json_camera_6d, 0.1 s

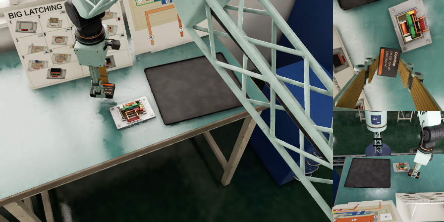R -241 -94 1169, -3 58 81, -7 81 -58, 57. Camera 975, 2 -59 -81
{"arm": {"position": [-0.241, -0.094, 1.169], "rotation": [0.997, 0.075, -0.022, -0.074, 0.810, -0.581], "gripper": 0.057}}

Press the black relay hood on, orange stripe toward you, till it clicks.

{"arm": {"position": [-0.233, -0.097, 1.158], "rotation": [0.984, -0.129, 0.126, 0.178, 0.796, -0.579], "gripper": 0.048}}
